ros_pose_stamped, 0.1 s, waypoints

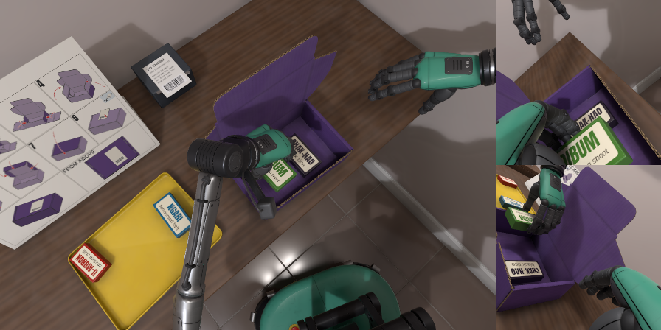R 558 -206 922, 14 23 -96, 49 83 26, 96, tips 15 -13 123, 21 106 124, 4 107 126, -12 107 122, -28 102 104. L 537 80 869, 0 0 -100, -28 96 0, 50, tips 15 -12 124, 21 -77 125, 4 -76 125, -13 -75 122, -28 -74 109. Base. Camera 375 174 1449, 30 -7 -95, -34 -94 -3
right_pose: {position: {x: 0.5585, y: -0.2057, z: 0.9225}, orientation: {x: 0.261, y: 0.956, z: 0.129, w: 0.037}}
right_gripper: {position: 0.0960}
right_thumb: {thumb_x: 0.0149, thumb_y: -0.0125, thumb_z: 0.1229}
right_index: {index_x: 0.0208, index_y: 0.1063, index_z: 0.1238}
right_middle: {middle_x: 0.0038, middle_y: 0.1068, middle_z: 0.1256}
right_ring: {ring_x: -0.0122, ring_y: 0.1073, ring_z: 0.1217}
right_little: {little_x: -0.0277, little_y: 0.1015, little_z: 0.1038}
left_pose: {position: {x: 0.5373, y: 0.0801, z: 0.8685}, orientation: {x: 0.144, y: -0.990, z: 0.000, w: 0.002}}
left_gripper: {position: 0.0499}
left_thumb: {thumb_x: 0.0155, thumb_y: -0.0119, thumb_z: 0.1245}
left_index: {index_x: 0.0206, index_y: -0.0773, index_z: 0.1255}
left_middle: {middle_x: 0.0038, middle_y: -0.0765, middle_z: 0.1253}
left_ring: {ring_x: -0.0127, ring_y: -0.0755, ring_z: 0.1217}
left_little: {little_x: -0.0279, little_y: -0.0742, little_z: 0.1091}
base: {forward: 0.0000, left: 0.0000, turn_left: 0.000}

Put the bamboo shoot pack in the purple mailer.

right_pose: {position: {x: 0.5581, y: -0.2066, z: 0.9224}, orientation: {x: 0.261, y: 0.956, z: 0.129, w: 0.037}}
right_gripper: {position: 0.0951}
right_thumb: {thumb_x: 0.0152, thumb_y: -0.0121, thumb_z: 0.1231}
right_index: {index_x: 0.0212, index_y: 0.1068, index_z: 0.1237}
right_middle: {middle_x: 0.0040, middle_y: 0.1075, middle_z: 0.1254}
right_little: {little_x: -0.0283, little_y: 0.1038, little_z: 0.1025}
left_pose: {position: {x: 0.5376, y: 0.0794, z: 0.8599}, orientation: {x: 0.150, y: -0.989, z: 0.002, w: 0.001}}
left_gripper: {position: 0.0354}
left_thumb: {thumb_x: 0.0143, thumb_y: -0.0371, thumb_z: 0.1205}
left_index: {index_x: 0.0202, index_y: -0.0642, index_z: 0.1235}
left_middle: {middle_x: 0.0047, middle_y: -0.0694, middle_z: 0.1241}
left_ring: {ring_x: -0.0123, ring_y: -0.0720, ring_z: 0.1211}
left_little: {little_x: -0.0277, little_y: -0.0733, little_z: 0.1091}
base: {forward: 0.0000, left: 0.0001, turn_left: 0.000}
